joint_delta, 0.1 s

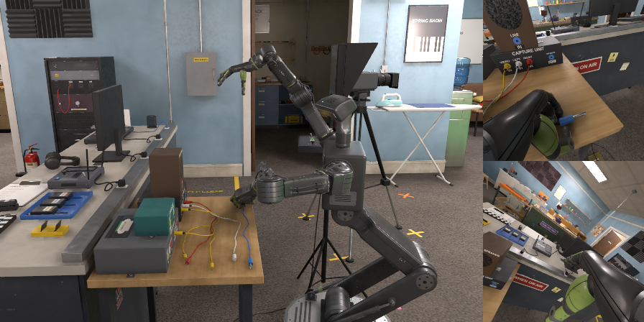R joints 146 9 -90 47 -90 89 -142, 518 -67 1344, 34 0 -94, 94 0 34, 96, tips 15 -12 123, 21 106 124, 4 106 125, -13 107 122, -28 104 102. L joints 95 45 -102 131 40 -66 124, 447 62 837, 12 -49 -86, -97 -24 0, 14, tips 18 -27 106, 17 -67 108, 7 -44 74, -10 -40 66, -22 -39 60. Torso joints 270. Base. Camera 111 1772 1516, 19 -95 -26, -98 -19 -1

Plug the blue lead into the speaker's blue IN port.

R499499500499500500499500t500500500 L498500499499498500501501t500501501i500499500m500500500r500500499l500500500 B500500500
